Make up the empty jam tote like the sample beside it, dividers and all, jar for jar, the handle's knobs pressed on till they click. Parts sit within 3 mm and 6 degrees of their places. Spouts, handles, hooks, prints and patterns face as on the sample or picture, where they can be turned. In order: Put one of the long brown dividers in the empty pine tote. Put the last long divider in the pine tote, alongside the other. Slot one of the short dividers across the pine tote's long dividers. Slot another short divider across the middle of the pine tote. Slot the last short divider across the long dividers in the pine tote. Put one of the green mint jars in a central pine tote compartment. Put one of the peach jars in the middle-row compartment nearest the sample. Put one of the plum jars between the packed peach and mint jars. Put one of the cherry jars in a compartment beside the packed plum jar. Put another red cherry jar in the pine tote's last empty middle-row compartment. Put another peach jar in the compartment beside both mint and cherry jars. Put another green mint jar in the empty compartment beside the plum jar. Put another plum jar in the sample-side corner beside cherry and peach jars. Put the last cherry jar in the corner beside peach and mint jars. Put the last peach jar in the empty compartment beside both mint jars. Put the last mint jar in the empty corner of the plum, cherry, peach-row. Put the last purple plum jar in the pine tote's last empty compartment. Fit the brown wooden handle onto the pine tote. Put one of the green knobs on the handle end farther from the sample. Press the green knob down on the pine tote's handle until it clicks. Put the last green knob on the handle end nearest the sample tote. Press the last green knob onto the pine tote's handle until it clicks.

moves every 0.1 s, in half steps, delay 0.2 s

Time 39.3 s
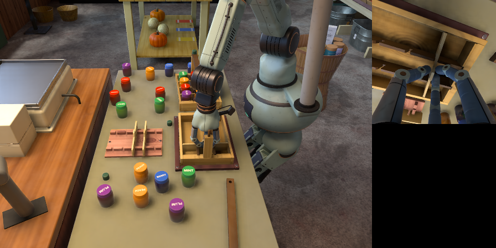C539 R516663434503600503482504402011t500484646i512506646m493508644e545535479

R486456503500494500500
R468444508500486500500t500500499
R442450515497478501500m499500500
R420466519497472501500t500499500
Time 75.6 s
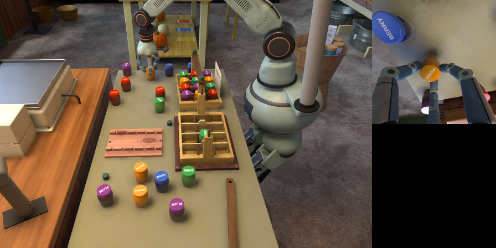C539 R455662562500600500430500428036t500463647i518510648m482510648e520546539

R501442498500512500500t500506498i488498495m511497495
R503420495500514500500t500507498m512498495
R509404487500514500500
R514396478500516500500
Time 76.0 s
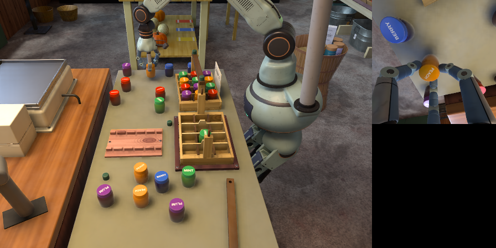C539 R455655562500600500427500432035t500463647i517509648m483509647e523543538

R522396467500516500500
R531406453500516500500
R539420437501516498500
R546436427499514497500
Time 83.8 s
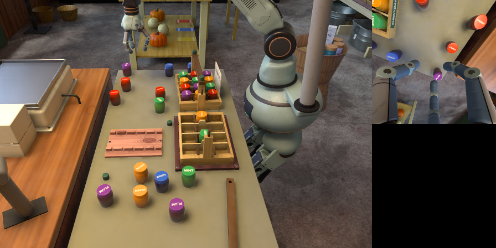C539 R441630553500600499400500504052t500459646i526515647m474515646e523542534

R446568563
R461578544502504501500
R475578527
R488560511501502503500
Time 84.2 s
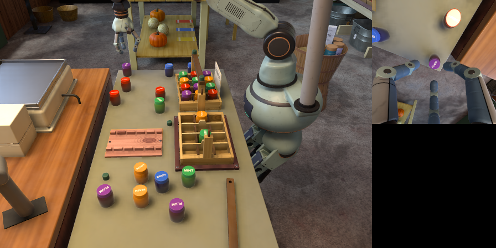C539 R428640569500600500400500506052t500459646i526515647m474515646e510564543

R496540502
R498518499
R498506499
hold
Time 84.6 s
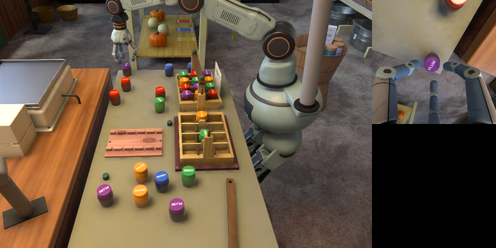C539 R425653573500600500400500508052t500459646i526515647m474515646e506574546

hold
R500508500i509506500m491505500
R500518500
R498526499
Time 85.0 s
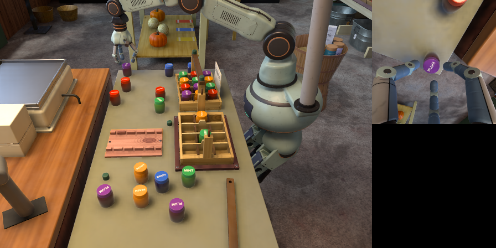C539 R424654573499600500400499508052t500459646i526515647m474515647e506574546

R497530501498502499500
R499526502
R500518500500500500500
R500510500
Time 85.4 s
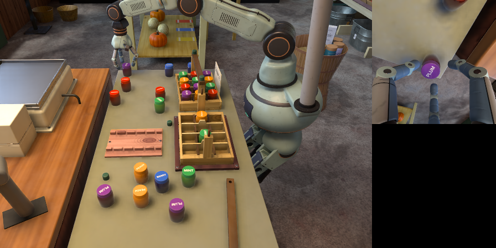C539 R424660573500600499400500509065t500459646i535521647m465520647e505577546

hold
R500500500
hold
Rt500505500i493496500m507496500
Ri496497502m504498502
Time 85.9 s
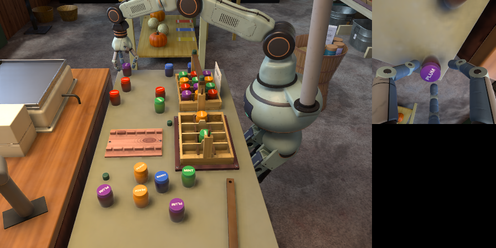C539 R424662573500600500400500509066t500459646i535521647m465520647e504578546

Ri496497502m504498502
Ri496497501m504498501
Ri494496500m506497500
Ri493496500m506496500
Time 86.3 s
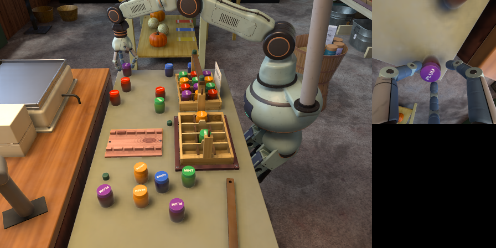C539 R424662573500600500400500509056t500463646i531518649m469518648e504578546

Ri493496500m506496500
Ri493496499m506496499
Ri492496498m507496499
Ri493496498m507496498
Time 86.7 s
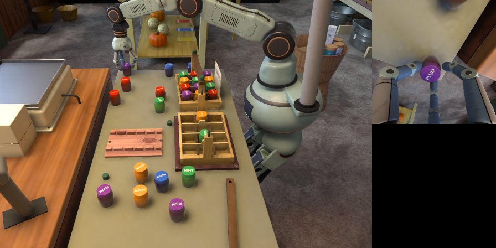C539 R424662573500600500400500509045t500464646i523513649m476514648e504578546

Rm506497499
Ri493496499m507497499
Rt500502501i493496498m507497499
R500498500500498500500t500503501i491497497m508496498
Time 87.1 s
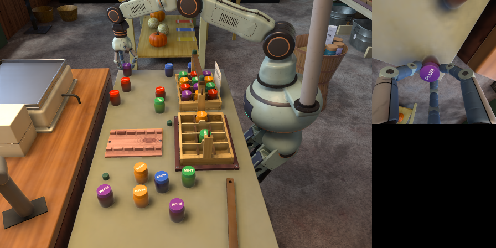C539 R424662573500600500400500509037t500463646i518510647m481510647e504578546

R500486500500490500500t500504501i489497496m509496497
R500472500500478500500t500505500m510496496
R504446498500462500500t500506498i489498496
R507424493500452500500
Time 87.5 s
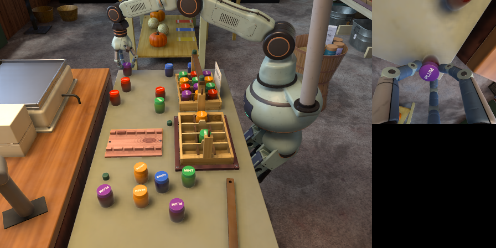C539 R424660573500600499400500503035t500463648i517509648m482509648e504578546

R513408484500448500500
R519406474500448500500
R531410461500446500500
R541420448500446500500
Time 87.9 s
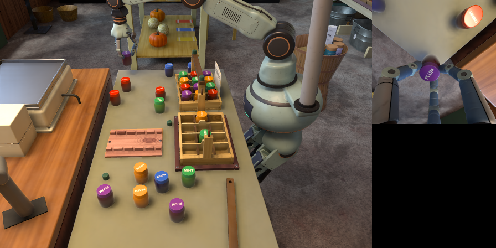C539 R426643571500600499405499468034t500464647i516510648m482510648e507569545

R551438438500448500500
R557454428501446498500
R561472423501446498500
R563482419500446500500
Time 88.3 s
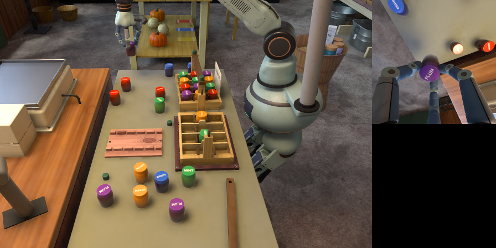C539 R436628559499600500426499433034t500464647i516510648m482510648e517550538

R565492420498448499500
R565496420499448497500
R563498419501448498500
R564500418500446500500
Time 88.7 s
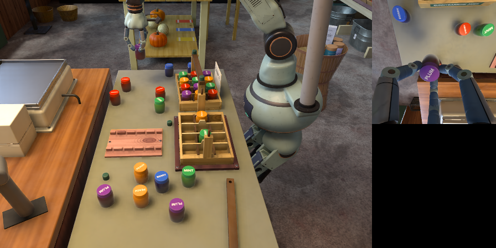C539 R450625541499600500459499409034t500464647i516510648m482510648e530535529

R564500418498446499500
R566498419499446497500
R566498419501448498500
R564498418500448500500
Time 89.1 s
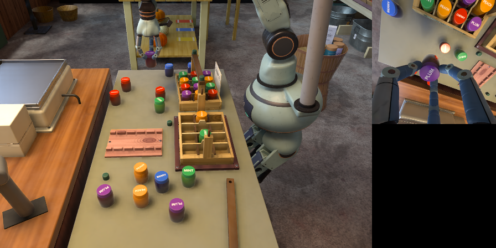C539 R464625523499600500499500400034t500464647i516510648m482510648e542526522

R564500418498446499500
R563500419498446499500
R564498418498448499500
R564498418498448499500
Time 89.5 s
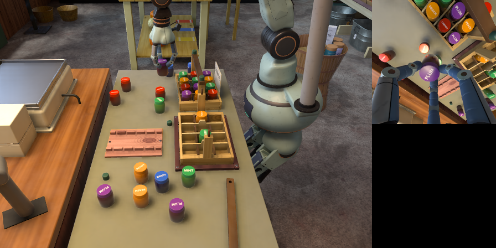C539 R478625505499600500539500408034t500464647i516510648m482510648e553520517

R566498419499446497500
R566500419499446497500
R564502418498446499500
R564504418498448499500
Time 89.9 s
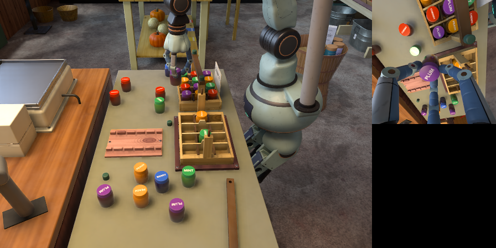C539 R493625487500600500573500431034t500464647i516510648m482510648e561517515

R564508418498448499500
R560516420498448499500
R558532423498448499500
R552546432498450499500
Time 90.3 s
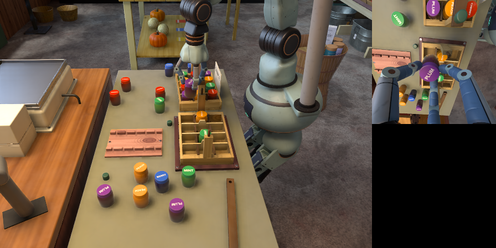C539 R507626469500600500594500466034t500464647i516510648m482510648e566516513

R535560454498460499500
R517570478498472499500
R506558492498484499500
R501538498
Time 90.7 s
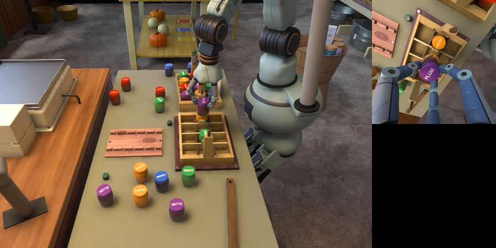C539 R517637457500600500600500499034t500464647i516510648m482510648e562518506

R500516500
R499504502
hold
hold
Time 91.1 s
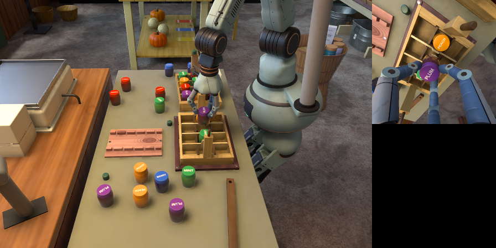C539 R517645456501600500600499504034t500464647i516510648m482510648e558520502

R500502500499500502500
R502506501498500503500
R502508501
R502510501497500501500
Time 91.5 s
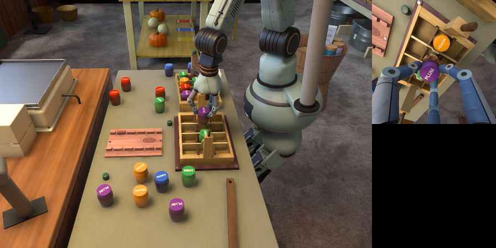C539 R517645456500600499600500504034t500464647i516510648m482510648e558520502

R500514500
R500518500
R500530500
R500542500
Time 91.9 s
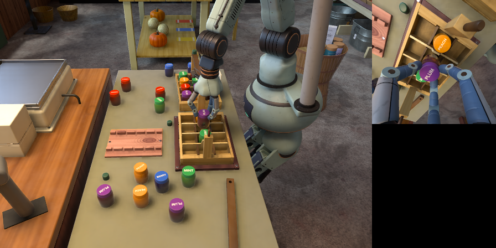C539 R517648456499600498600501504034t500464647i516510648m482510648e557520501

R500544500
R500538500
R500524500
R500510500
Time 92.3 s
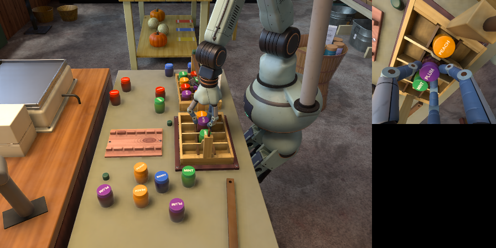C539 R517657456500600498600500504034t500464647i516510648m482510648e552523497

hold
R500500500
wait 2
Rt500489499i504502499m495503499
hold
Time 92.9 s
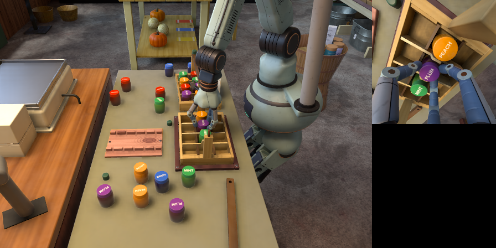C539 R517659456499600498600501504034t500464647i516510648m482510648e550525495

Rt500489499
Rt500497500i506503500m494504500
Rt500503500i506503500
Rt500505501i506503500
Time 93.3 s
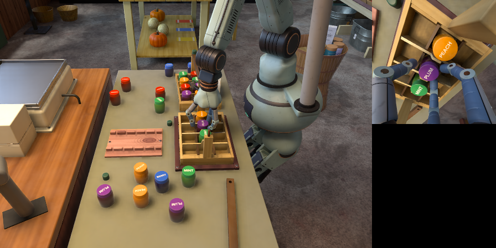C539 R517659456499600498600501504048t500453646i519512647m478513647e550525495

Rt500505500
Rm499500499
hold
hold
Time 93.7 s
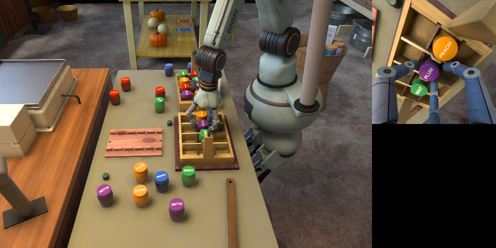C539 R517659456499600498600501504052t500458646i526515647m474515647e550525495

R500488500
R499472502
R496448502500504500500
R489426505500510500500
R476416515500518500500
